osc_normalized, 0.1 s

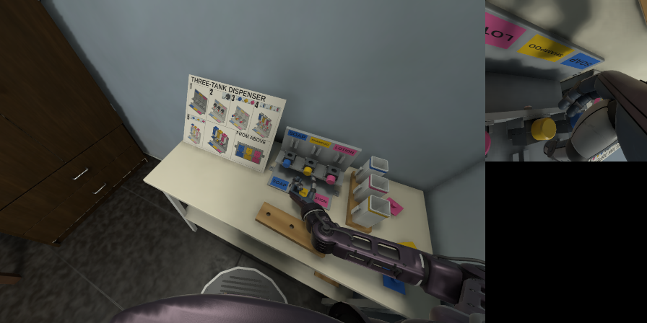R 461 -170 104, 96 -23 18, 29 65 -70, 39, tips 12 14 104, 20 65 105, 5 65 105, -8 35 54, -18 34 49. Base. Head 7 52. Camera 125 6 610, 61 7 -79, 12 -99 0

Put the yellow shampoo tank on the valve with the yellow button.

[-0.004, 0.002, 0.025, 0.054, 0.081, -0.014, -0.55, 0.000, 0.000, 0.000, 0.000, 0.000, 0.000, 0.000, 0.000, 0.000, 0.000, 0.000, 0.000, 0.000, -0.003, 0.007, 0.000, 0.000, 0.000, 0.000, 0.000]
